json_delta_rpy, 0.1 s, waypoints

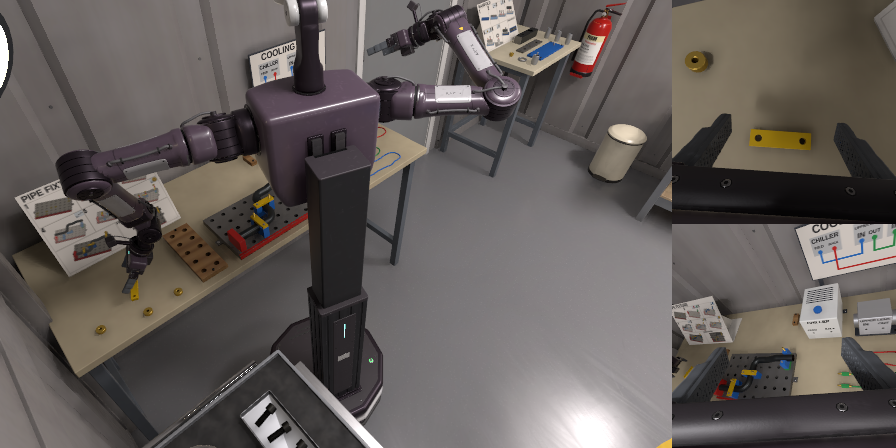R 375 -379 567, 62 61 -50, 51 -79 -33, 110. L 212 588 77, 5 57 -82, 100 -8 0, 100. Base. Camera -818 340 1126, 64 -31 -70, -42 -91 0

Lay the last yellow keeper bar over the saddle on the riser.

{"right": {"position": {"x": -0.6, "y": -0.2, "z": 0.2}, "rotation": {"roll": 0.0, "pitch": -0.1, "yaw": 0.0}}, "left": {"position": {"x": -0.1, "y": 0.4, "z": -20.1}, "rotation": {"roll": 0.0, "pitch": 0.0, "yaw": -0.1}}, "base": {"forward": -0.5, "left": -0.3, "turn_left": 0.0}}
